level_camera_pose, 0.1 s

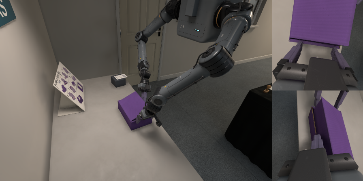R 68 657 867, -5 68 -73, -80 -47 -38, 0. L 65 676 693, -20 89 41, 91 1 42, 94. Base. Camera 760, 1 55 84, 100 -2 0
R517664467495568427420453462000 L516669423480589541591501542094 B500500500

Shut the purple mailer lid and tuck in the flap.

L517668423481589541591500542054
